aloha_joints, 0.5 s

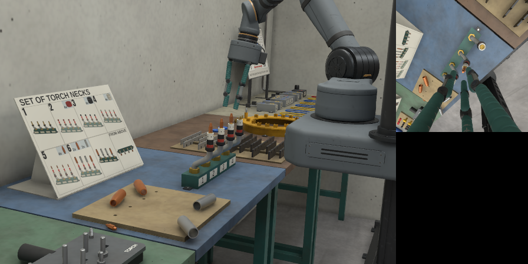R joints 84 -52 34 85 -6 72 132, 460 -330 220, 13 16 -98, -18 -97 -18, 30. Torso joints 886. Base. Camera -125 1228 475, 40 -89 -21, -91 -42 3
[1.470, -0.900, 0.595, 1.476, -0.108, 1.249, 2.303, 0.24, 0.886, 0.000, 0.000, 0.000]

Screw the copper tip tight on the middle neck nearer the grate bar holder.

[1.376, -0.924, 0.568, 1.481, -0.338, 1.277, 2.312, 0.24, 0.886, 0.000, 0.000, 0.000]
